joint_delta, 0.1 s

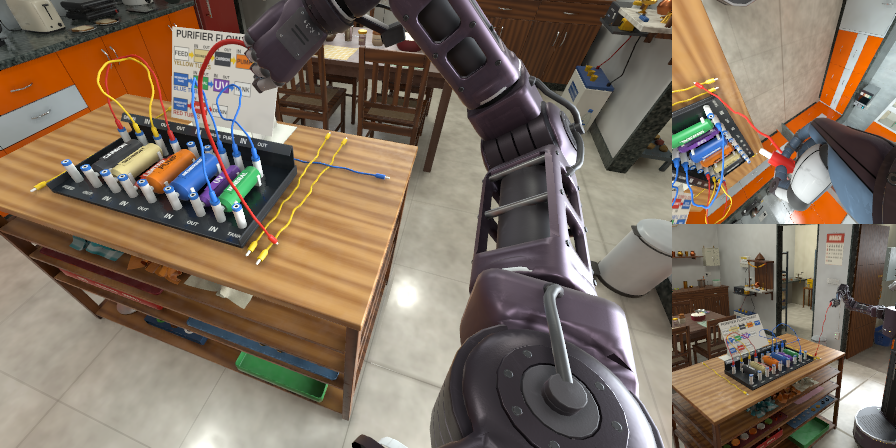R joints 85 68 -41 107 96 -80 -97, 506 -272 467, 92 -7 -37, -14 85 -50, 2, tips 15 28 90, 16 48 92, 5 38 53, -8 36 47, -18 35 42. Torso joints 753. Base. Head -41 46. Camera 112 -56 616, 53 -45 -72, -65 -76 0

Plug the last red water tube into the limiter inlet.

R651523327484538546479498t503519488i504481487m500500500r500499500l500500500 T501 B500500500
